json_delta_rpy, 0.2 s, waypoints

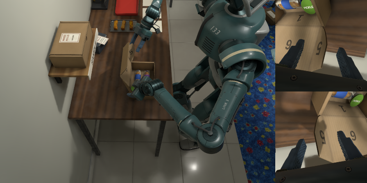R 446 -154 166, 50 41 -77, -44 88 18, 63. L 468 130 163, 41 -50 -76, 58 79 -20, 65. Base. Camera 472 731 1078, -2 -54 -84, -100 6 -2

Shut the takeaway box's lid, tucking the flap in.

{"right": {"position": {"x": -6.4, "y": -17.0, "z": 3.5}, "rotation": {"roll": 2.7, "pitch": -2.4, "yaw": 9.9}, "grip": 0.58}, "left": {"position": {"x": -1.5, "y": 13.7, "z": 2.2}, "rotation": {"roll": -3.3, "pitch": -4.6, "yaw": -11.4}}, "base": {"forward": 0.0, "left": -0.3, "turn_left": 0.0}}
